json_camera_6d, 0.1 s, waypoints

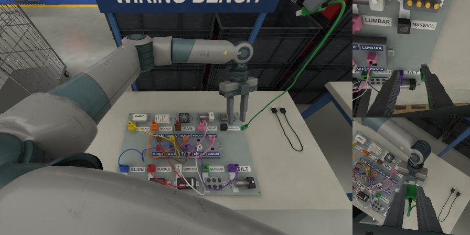R 254 -208 251, -12 28 95, 90 -36 22, 19. L 251 11 595, 14 89 44, 97 -22 14, 44. Base. Head 19 57. Camera 644, 0 -54 -84
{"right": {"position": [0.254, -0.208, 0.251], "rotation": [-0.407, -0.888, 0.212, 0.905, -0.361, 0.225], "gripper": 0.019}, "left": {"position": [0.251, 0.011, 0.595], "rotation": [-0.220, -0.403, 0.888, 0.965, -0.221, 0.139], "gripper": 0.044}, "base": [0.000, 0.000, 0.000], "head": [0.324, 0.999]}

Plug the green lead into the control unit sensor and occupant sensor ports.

{"right": {"position": [0.246, -0.174, 0.297], "rotation": [-0.360, -0.915, 0.184, 0.924, -0.321, 0.209], "gripper": 0.000}, "left": {"position": [0.252, 0.010, 0.595], "rotation": [-0.220, -0.403, 0.888, 0.965, -0.221, 0.139], "gripper": 0.044}, "base": [-0.001, 0.000, 0.000], "head": [0.318, 0.999]}
